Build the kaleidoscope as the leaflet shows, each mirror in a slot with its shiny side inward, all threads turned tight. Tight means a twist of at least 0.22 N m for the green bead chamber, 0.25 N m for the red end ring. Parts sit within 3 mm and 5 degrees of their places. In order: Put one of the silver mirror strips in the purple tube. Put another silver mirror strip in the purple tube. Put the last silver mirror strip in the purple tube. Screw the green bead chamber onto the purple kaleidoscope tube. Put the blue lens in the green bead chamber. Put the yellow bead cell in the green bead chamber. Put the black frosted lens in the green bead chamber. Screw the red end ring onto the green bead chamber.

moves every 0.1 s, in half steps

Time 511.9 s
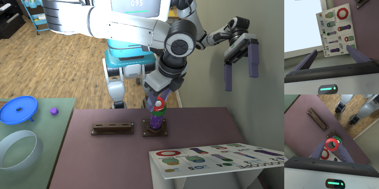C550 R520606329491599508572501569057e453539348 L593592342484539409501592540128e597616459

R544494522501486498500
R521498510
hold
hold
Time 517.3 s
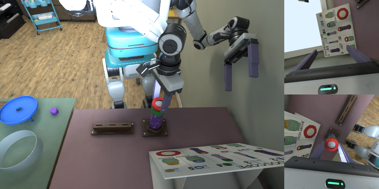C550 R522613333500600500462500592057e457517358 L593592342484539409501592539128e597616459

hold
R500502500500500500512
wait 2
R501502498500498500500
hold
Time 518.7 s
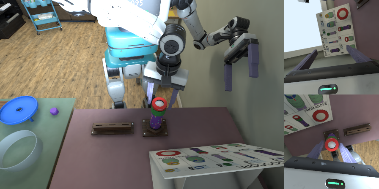C550 R522613333500600500403500522069e453523353 L593592342484539409501592539128e597616459

R498500499500394500500
R500502500500394500500
R500500500500394500500
R500500500500394500500
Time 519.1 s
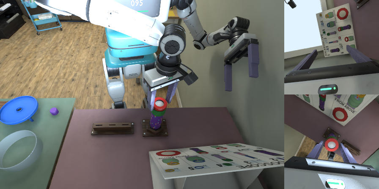C550 R522613333500600500417500445069e451528350 L593592342484539409501592539128e597616459

R500500500500394500500e495514493
R500500500500394500500
R500500500500394500500
R500502500500394500500
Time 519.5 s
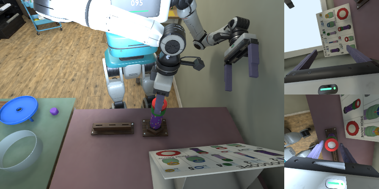C550 R522613333500600500483500401069e450532349 L593592342484539409501592539128e597615459

R500500500500394500500
R500500500502394501500
R500500500502394501500e498508499
R500502500500394500500
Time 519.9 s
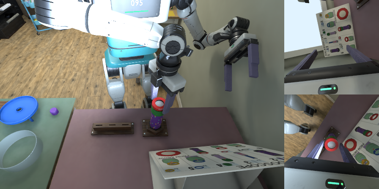C550 R522613333500600500551500414069e449535348 L593592342484539409501592539128e597616459

R500500500500394500500
R500500500500400500500
R500500500500438500500
hold
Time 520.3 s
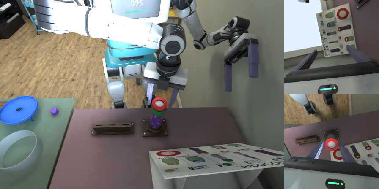C550 R522613333500600500597500474069e448538347 L593592342484539409501592539128e597616459

R500500500500498500500
R500500500500500500482
hold
hold
hold
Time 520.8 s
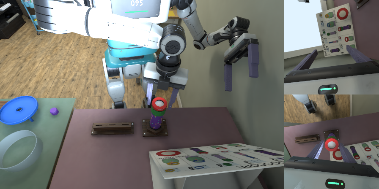C550 R522613333500600500597500476059e448538347 L593592342484539409501592539128e597616459

hold
hold
R500500500500508500500
R500500500500544500500
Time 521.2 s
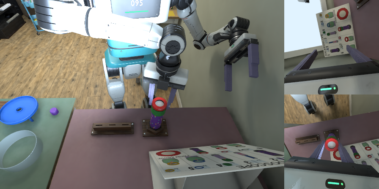C550 R522613333500600500595500469057e448538347 L593592342484539409501592539128e597616459

R500500500500580500490
R500500500500598500500
R500500500500602500500e503482505
R500500500500600500500
